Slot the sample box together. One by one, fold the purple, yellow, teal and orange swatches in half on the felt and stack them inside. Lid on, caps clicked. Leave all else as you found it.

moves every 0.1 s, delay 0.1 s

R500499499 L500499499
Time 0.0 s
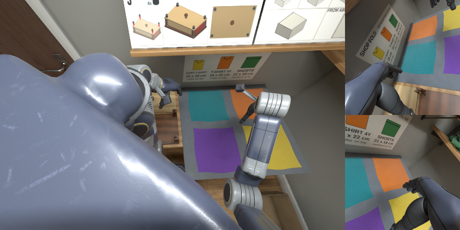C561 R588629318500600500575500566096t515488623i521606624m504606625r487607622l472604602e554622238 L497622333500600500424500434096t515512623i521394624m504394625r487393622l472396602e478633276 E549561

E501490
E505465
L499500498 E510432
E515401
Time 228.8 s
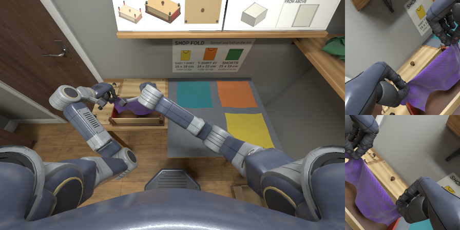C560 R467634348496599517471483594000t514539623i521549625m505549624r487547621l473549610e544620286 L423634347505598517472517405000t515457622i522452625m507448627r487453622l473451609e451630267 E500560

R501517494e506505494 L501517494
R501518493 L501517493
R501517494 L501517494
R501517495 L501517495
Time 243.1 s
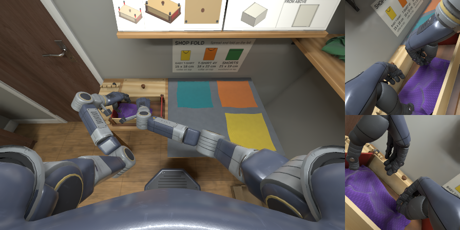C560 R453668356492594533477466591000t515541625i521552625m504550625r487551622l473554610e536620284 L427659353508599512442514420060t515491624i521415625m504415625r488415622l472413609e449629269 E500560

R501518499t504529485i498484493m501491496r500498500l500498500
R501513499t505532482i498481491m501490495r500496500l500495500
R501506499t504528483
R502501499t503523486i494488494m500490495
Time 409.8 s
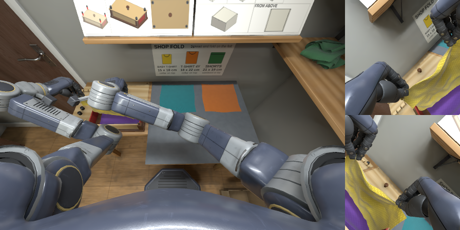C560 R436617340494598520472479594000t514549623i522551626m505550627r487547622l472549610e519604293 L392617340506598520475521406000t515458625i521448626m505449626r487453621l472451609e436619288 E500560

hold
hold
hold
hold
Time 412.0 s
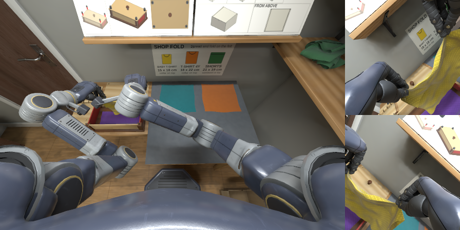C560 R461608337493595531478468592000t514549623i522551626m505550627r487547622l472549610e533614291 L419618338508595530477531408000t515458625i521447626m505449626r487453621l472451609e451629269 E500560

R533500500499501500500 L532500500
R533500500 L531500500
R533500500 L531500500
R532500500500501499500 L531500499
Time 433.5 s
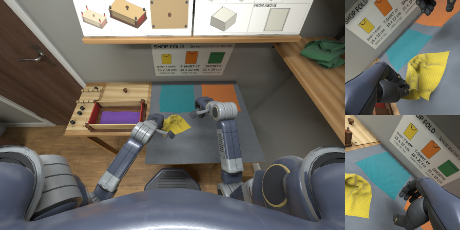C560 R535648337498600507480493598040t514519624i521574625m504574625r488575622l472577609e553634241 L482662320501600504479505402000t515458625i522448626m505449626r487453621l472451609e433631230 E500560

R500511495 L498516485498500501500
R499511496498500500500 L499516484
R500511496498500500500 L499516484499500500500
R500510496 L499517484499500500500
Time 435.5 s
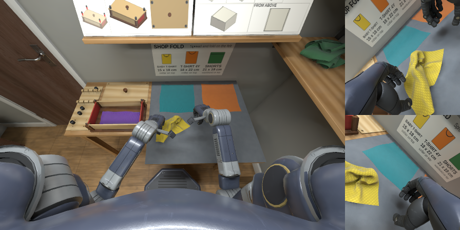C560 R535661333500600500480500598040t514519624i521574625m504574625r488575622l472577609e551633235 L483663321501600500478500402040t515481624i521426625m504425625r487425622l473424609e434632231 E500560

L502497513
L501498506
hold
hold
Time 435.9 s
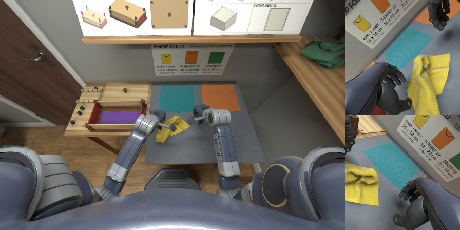C560 R535661333500600500480500598040t514519624i521574625m504574625r488575622l472577609e551633235 L484663326501600500479500402040t515481624i521426625m504425625r487425622l473423609e440633235 E500560

hold
R497502499500498500500 L500502501500502500500
R493505500500496500500 L500504503500504500500
R488508501500494500500 L500507506501506500500
R485509501500493500500 L501509507501508500500
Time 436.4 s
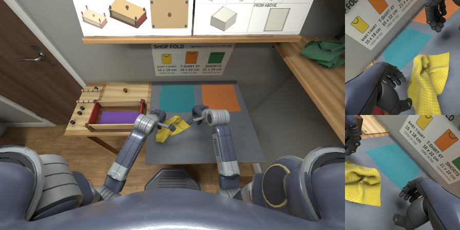C560 R533662333500600500476500597040t514519624i521574625m504574625r488575622l472577609e551633235 L484664327501600500474500403040t515481624i521426625m504426625r487425622l473423609e440633236 E500560

R484510500500492500500 L501510507501509500500
R485510500500492500500 L500509507501509500500
R485510500500492501500 L500509507501509500500
R484510501501492501500 L501510507501509499500
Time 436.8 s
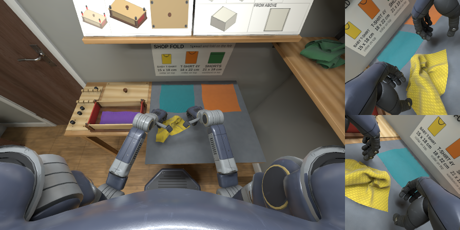C560 R526667334500600500465500594040t514519624i521574625m504574625r488575622l472577609e552634236 L484669331500600501462501408040t515481624i521426625m504426625r487425622l473423609e442633237 E500560

R485511501501492500500 L500510506501507499500
R486512501500493500500 L500511504501505500500
R489513500500496500500 L500512502501503500500
R492514499500498500500 L500512500
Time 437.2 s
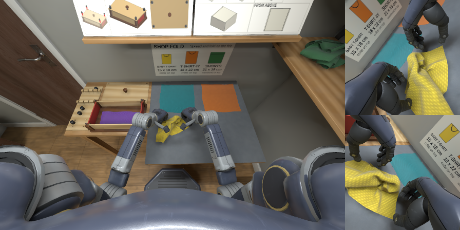C560 R520672335500600500455500589040t514519624i521574625m504574625r488575622l472577609e553634239 L484674334501600502453502412040t515481624i521426625m504426625r487425622l473423609e444634238 E500560

R495513498 L499509499
R497510499 L500507499
R499508499 L500506499
R500507499 L500507499
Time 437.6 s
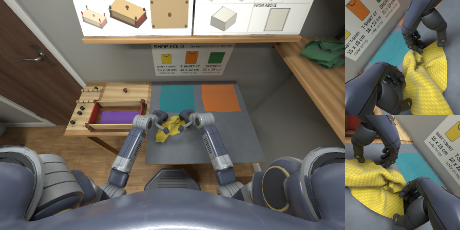C560 R518677335500600500454500589040t514519624i521574625m504574625r488575622l472577609e553634239 L484678334501600503452503412040t515481624i521426625m504426625r487425622l473423609e444634238 E500560

R500506499 L500507499
R500506499 L500506499
hold
hold
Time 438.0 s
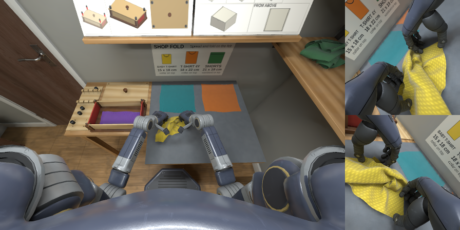C560 R518680335500600500454500589040t514519624i521574625m504574625r488575622l472577609e553634239 L484680334501600503452503412041t515481624i521426625m504426625r487425622l473423609e444634238 E500560

Ri500501500
R500501500500500500500 Lt500499501
Rt501500500
Rt501504500i500497500m500496500r500496500l500496500 Lt500496501i500503501m500504500r500504500l500503500
Rr500495500l500495500 Lt500494500i500504501m500505500r500505500l500504500
Rt500505500i500496500m500496500r500495500 Li500504500m500505500r500505500l500504500
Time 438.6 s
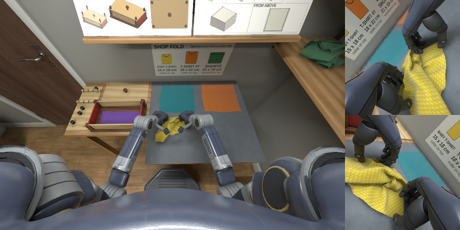C560 R518680335500600500454500589038t515519624i521573625m504572625r488573622l472575609e553634239 L484679334501600502452503412038t514481625i521427626m504427625r487427622l473425609e444634238 E500560

Ri500496500m500496500r500495500l500495500 Lt501493500i500507500m500505500r500505500l500505500
Rt500504500i500496500m500496500r500495500l500495500 Lt501498500i500507500m500505500r500505500l500505500
Rt500505500i500496500m500496500r500495500l500495500 Lm500505500r500505500l500505500
Ri500496500m500495500r500495500l500495500 Li500507500m500505500r500505500l500505500
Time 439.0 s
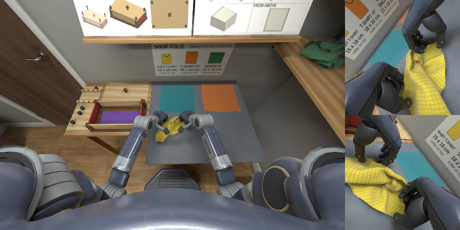C560 R518680335500600500454500589032t515522624i521569625m504567625r488566622l472569609e553634239 L484679334501600502452502412031t515480625i521435626m504434625r487433622l473431609e444634238 E500560

Rt500506500i500496500r500495500l500495500 Li500507500m500505500r500505500l500505500
Rt500506500i500496500m500495500r500495500l500495500 Li500507500m500505500r500505500l500505500
Rt500507500i500496500m500495500r500495500l500495500 L500504499t500498499i500507499m500506499r500505500l500505500
Rt500508499i500496500m500495500r500495500l500495500 Li500507499m500506499r500505500l500505500
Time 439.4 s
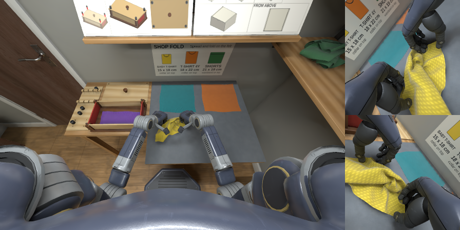C560 R518680335500600500454500589025t515523625i521565625m504562625r488560622l472563609e553634239 L484679334501600502452503412024t515480625i521442626m504440626r487439622l473437609e444634239 E500560

Rt500503499i500496500m500495500r500495500l500494500 Li500507500m500505500r500505500l500506500
Ri500496500m500495500r500495500l500494500 Lm500504500r500505500l500506500
Ri500495500m500495500r500495500l501494500 Li500506499m500504500r500505500l500506500
Ri500495500m500495500r500494500l501494500 Lm500505500r500506500l500506500
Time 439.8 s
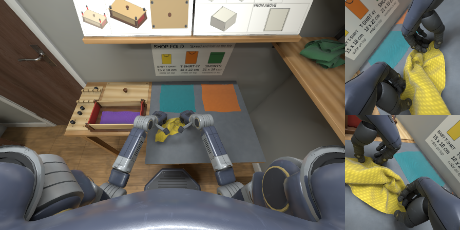C560 R518680335500600500454500589017t514527624i521561625m504556625r488554622l472556609e553634239 L484680334501600502452503412018t514480624i521449626m504446625r487445622l472444610e444634238 E500560

Ri500495500m500495500r500494500l500494500 Li500504499m500505500r500506500l500506500
R501502498i500494500m500495500r500495500 Lm500505500r500505500
Ri500493499m500495500 Lt501490499i499504498m500501499
Rt501503500i500495499m500498500 Lt502475495i498510496m500504498
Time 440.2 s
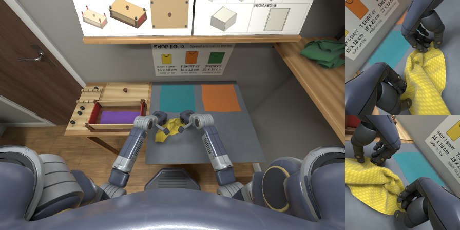C560 R518680335499600501454499589012t514527624i521557627m504550625r488548622l472549610e553634239 L484680334501600502452503412013t515480624i521453625m504451625r487452622l472450610e444634238 E500560

Rt502517496i499491496m500497498 Lt504463488i497516492m501507496
Rt503530490i499485493m501494496 Lt504462485i498516491m501508495
Rt504536484i498481491m501491495 Lt504466486m501507497
Lm500507497
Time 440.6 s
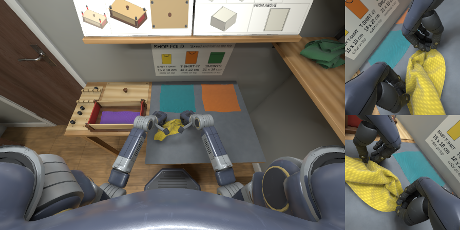C560 R518680335500600500454500589000t516536623i522551624m505548625r488547622l472549609e553634239 L484680334501600502452503412000t515470623i521456623m505455623r487453622l472451610e444634238 E500560

Rm500490495 Lt504466485
Rt503531485i497483492m499489495
Ri497482492
hold
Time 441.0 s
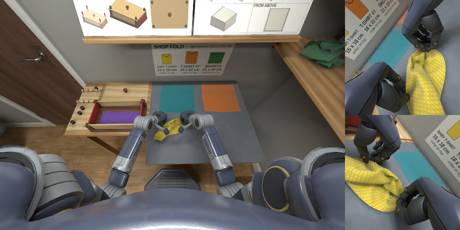C560 R518680335500600500454500589000t517537623i522551625m507548625r488547622l472549609e553634239 L484680334501600503452503412000t515469623i521455624m507456624r487453622l472451610e444634238 E500560

Rt502532484i497481491m498489494
hold
Ri497481491
R502498499500501500500t503532484i497480491 L500499499500499500500
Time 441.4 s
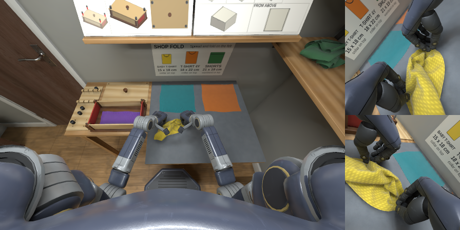C560 R518680335500600500454500589000t517538623i522550625m504547625r488547622l472549609e553634239 L484680334501600503452503412000t515469623i521455624m507456624r487453622l472451610e444634238 E500560

R503495498500502500500 L500496499500498500500
R505491497500503500500i497479490 L500491499500497500500
R506487496500504500500t504528485i497478489 L500487497499496501500
R507484496500505500500 L500485496499495501500
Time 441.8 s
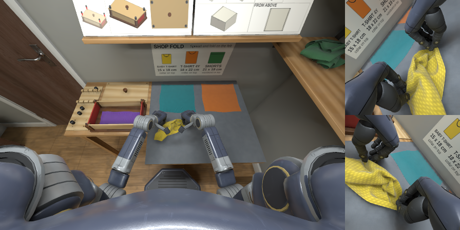C560 R520677334500600500457500590000t516542622i521550626m504548626r488547622l472549609e552634237 L484677333501600502456502410000t515469623i521455624m507456624r487453622l472451610e444634237 E500560

R507485496500505500500 L499485497500495500500
R506485496500505500500 L499485498499496500500
R506486496500504500500 L499486498499496500500
R505489497500503500500 L500488499500496501500
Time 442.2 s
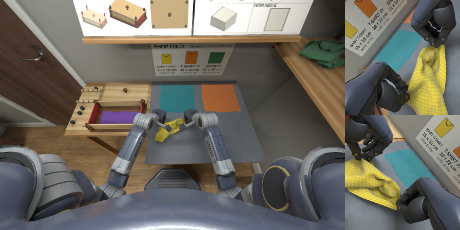C560 R522671332500600500464500593000t515542622i521551626m504548626r488547622l472549609e551633235 L484671333500600501462501408000t515468623i521455624m507456624r487453622l472451610e444634238 E500560

R504492498500503500500 L500492498
L500495499499499500500
L500499499
R500500499 L500500499500500500500
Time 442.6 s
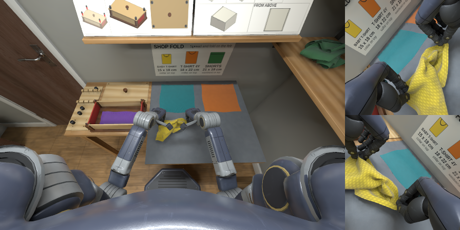C560 R524668332499600500467500594000t515542622i521551626m504548626r488547622l472549609e551633234 L484668332500600500465500406000t515468623i521455624m507456624r487453622l472451610e444634238 E500560

hold
hold
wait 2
R502495497 L501496498501499500500
R505490495501501500500 L502490496
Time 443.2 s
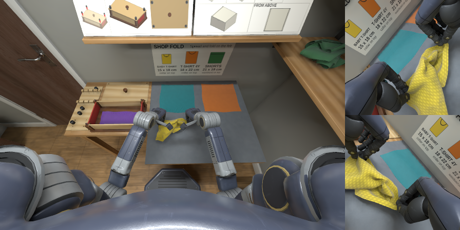C560 R524668332499600500467500594000t515542622i521551626m504548626r488547622l472549609e551633234 L484668332500600500465500406000t515468623i521455624m507456624r487453622l472451610e444634238 E500560

R508486494502502500500 L502484493502498499500
R510482493502502500500 L502481491502498499500
R511480492502502501500 L503480491502498499500
R510480492502502501500 L504479492502498499500
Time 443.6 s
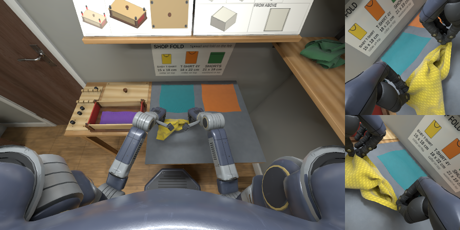C560 R527662330499600502469498595000t515542622i521551626m504548626r488547622l472549609e550633231 L484662330501600502467503406000t515468623i521455624m507456624r487453622l472451610e442633237 E500560

R510481492502502500500 L503479492502498500500
R510480492502502500500e492498493 L502479492502497500500
R508480492502502501500e492498494 L502479491503497499500
R507479492503502501500e495498494 L501479491503498499500
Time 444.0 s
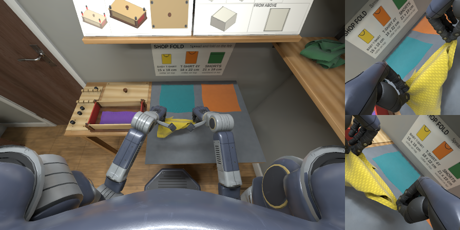C560 R531654327498600505471494596000t515542622i521551626m504548626r488547622l472549609e547632228 L486653327501600506471506405000t515468623i521455624m507456624r487453622l472451610e441633237 E500560

R505479491503502501500 L501479492503499499500
R504478492503502501500 L501478492503499499500
R503479492504502501500 L501478492503499499500
R503478492504502500500 L500479493504498499500
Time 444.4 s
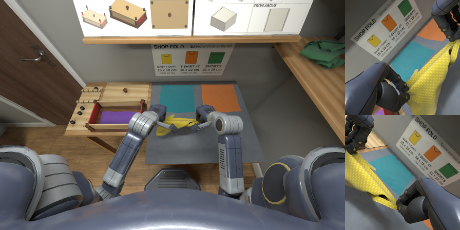C560 R534645324497599510475489596000t515542622i521551626m504548626r488547622l472549609e545631225 L486644324503599511473511404000t515468623i521455624m507456624r487453622l472451610e440633236 E500560

R502478492504501500500 L500479492504498499500
R501478491503501501500 L500478492504499499500
R501478491503502501500t504526486 L501478492503499499500
R502477492504502501500 L501479492503498499500
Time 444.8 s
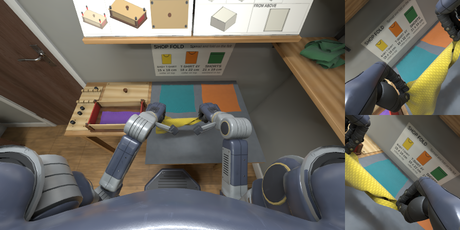C560 R535635321496599516477484596000t515544621i521548625m504548626r488547622l472549609e545631223 L487635321504599517476517405000t515468623i521455624m507456624r487453622l472451610e440633236 E500560

R502477492504501501500i498480490 L500479492504499499500
R502479492504501501500 L500479492504499500500
R501483493503501501500 L500483493
R501487495502501501500 L500488495502499499500
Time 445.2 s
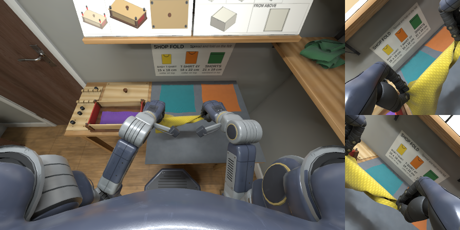C560 R535625318495597522480477595000t515545621i521550625m504548626r488547622l472549609e545631223 L487625318505597522478523405000t515468623i521455624m507456624r487453622l472451610e441633238 E500560

R500493497 L500494498
L500498499500500500500
hold
hold
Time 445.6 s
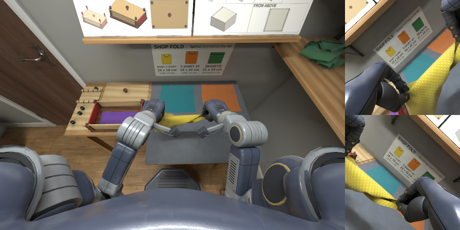C560 R535622317495597524481476595000t515545621i521550625m504548626r488547622l472549609e545631224 L487622317505597524479524405000t515468623i521455624m507456624r487453622l472451610e442634239 E500560

hold
hold
hold
R499496502501499500500 L502504500500501500500
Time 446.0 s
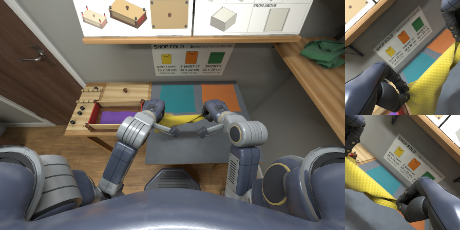C560 R535622317495597524481476595000t515545621i521550625m504548626r488547622l472549609e545631224 L487622317505597523479524405000t515468623i521455624m507456624r487453622l472451610e442634239 E500560

R497493506502498500500 L504509501500502500500
R495490510503497501500 L505514503500503500500
R493487513504496501500 L506517504501504500500
R493485514505495501500 L507519505501505500500
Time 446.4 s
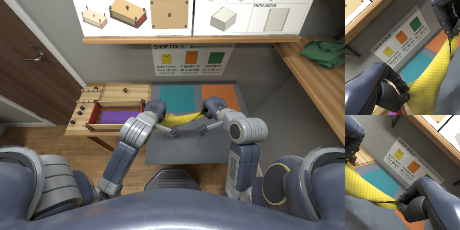C560 R534620320493596526478473594000t515545621i521550625m504548626r488547622l472549609e547632229 L488626318506597523476524406000t515468623i521455624m507456624r487453622l472451610e440633237 E500560

R492485514505495501500 L508520505500505500500
R493485514505496502500 L507519504500504500500
R493486513504496502500 L507518504500504499500e492499498
R495489510504496501500 L506515503500504499500
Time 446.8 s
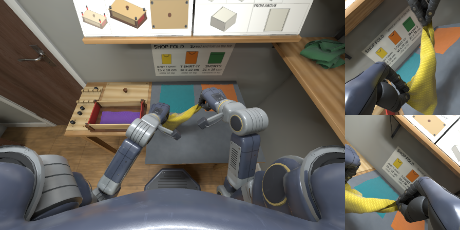C560 R531613326490594532472466590000t515545621i521550625m504548626r488547622l472549609e553634240 L492635321507597523470524408000t515468623i521455624m507456624r487453622l472451610e437633234 E500560

R496491507503497501500 L505511502501503500500t504468486i498517491
R498495504 L502505501t503476491i499507496m498500498r499494501l499495501
R499498500 Lt501495499i501487503m498487502r499483502l498487501
Lt500509501i501475502m498475502r500475501l500479500
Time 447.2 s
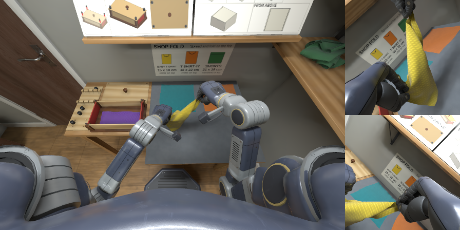C560 R529610330487593535469463587000t515545621i521550625m504548626r488547622l472549609e556634246 L494640322508597523466524409000t515468623i521455624m507455624r487452622l472450610e435632234 E500560

Lt500514501i500478501m498480501r500483499l501481499
Lt500515502i500483500m499486500r501491498
Lt500506501m499493500r501497499l501494499
Li500497499
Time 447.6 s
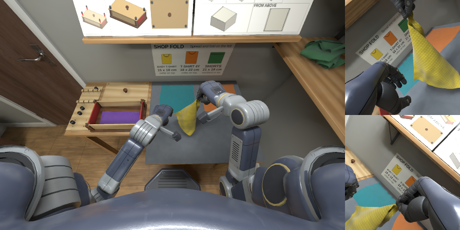C560 R529609330487593535469462587000t515545621i521550625m504548626r488547622l472549609e556634246 L494639322508597523466525409031t515477624i521431626m504432625r487430622l472428610e435632234 E500560

Lm500498500
hold
L499500498
R499497500501500500500 L496499498500502500500i500500501
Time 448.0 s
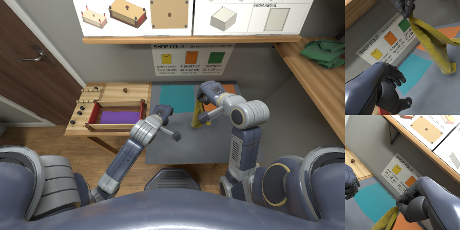C560 R529609330487593535469462587000t515545621i521550625m504548626r488547622l472549609e555634246 L494639322508597523466525409035t515479625i521428625m504428625r488428622l473426609e435632234 E500560

R498493501502500500500 L492499497500504500500
R497489502503500501500 L486499496500506500500
R496487502503500501500 L482499496500508500500
R495485503503500501500 L481498495500509500500
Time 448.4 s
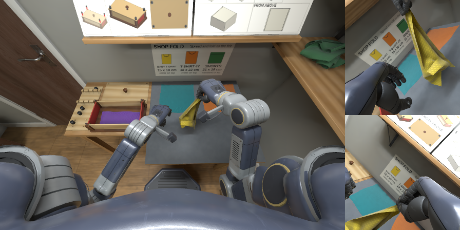C560 R528607331487592537470460587000t515545621i521550625m504548626r488547622l472549609e556634248 L490639321509597523461524411035t515479625i521428626m504428625r488428622l473426609e432632231 E500560

R495485503503500501500 L481498495500508500500
R496486503503500501500 L481498496500508500500
R496486502504500501500 L482498496500508500500
R497488501503499501500 L485498496500507500500
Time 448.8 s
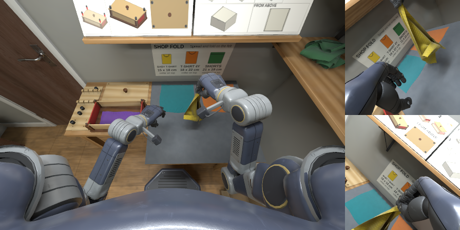C560 R526601333485590541470456585000t515545621i521550625m504548626r488547622l472549609e559633255 L482639320512597521450524417035t515478625i521428626m504428625r488428622l473426609e430630226 E500560

R498492501502499501500 L489499496500505500500
R499496500 L495499498
R500498499
L500500499
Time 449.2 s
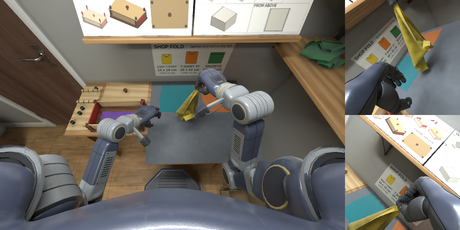C560 R525597334484588544470453583000t515545621i521550625m504548626r488547622l472549609e560632258 L477638318514597520444525421035t515479625i521428626m504428625r488428622l473426609e429629224 E500560

hold
hold
hold
hold
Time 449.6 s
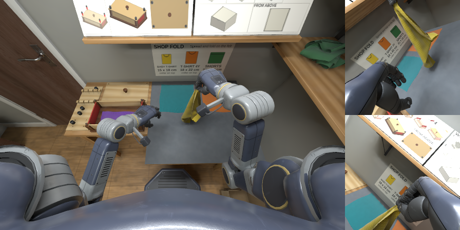C560 R525597334484588544470453583000t515545621i521550625m504548626r488547622l472549609e560632258 L477638318514597520444524421035t515478625i521428626m504428625r488428622l473426609e429629224 E500560

hold
hold
L500499499
hold
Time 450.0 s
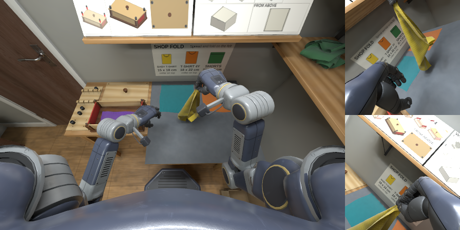C560 R525597334484588544470453583000t515545621i521550625m504548626r488547622l472549609e560632258 L477638318514597520444524421035t515478625i521428626m504428625r488428622l473426609e429629224 E500560

hold
hold
hold
hold
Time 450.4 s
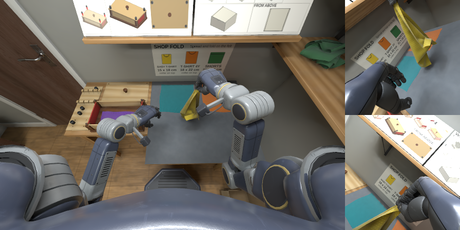C560 R525597334484588544470453583000t515545621i521550625m504548626r488547622l472549609e560632258 L477638318514597520444524421035t515478625i521428626m504428625r488428622l473426609e429629224 E500560

hold
hold
hold
hold
